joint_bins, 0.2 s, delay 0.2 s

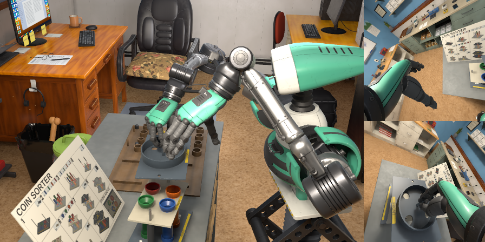R joints 123 36 -92 104 98 -64 28, 468 10 303, 0 0 -100, 72 69 0, 0, tips 15 40 123, 25 51 125, 6 54 125, -9 40 59, -20 37 55. L joints 138 64 -79 97 -93 111 -136, 425 331 480, 0 -1 -100, -96 -26 0, 96, tips 15 12 123, 21 -106 124, 4 -106 125, -13 -107 122, -28 -104 102. Torso joints 269. Base. Camera 548 1185 977, -10 -89 -45, -99 11 1

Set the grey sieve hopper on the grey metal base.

120 122 122 129 115 136 138 0 128 128 128 128 128 128 128 128 128 128 128 128 128 128 128 128 127 128 128 128 128 129 255 128 128 128 128 128 128 128 128 128 128 128 128 128 128 128 128 128 128 128
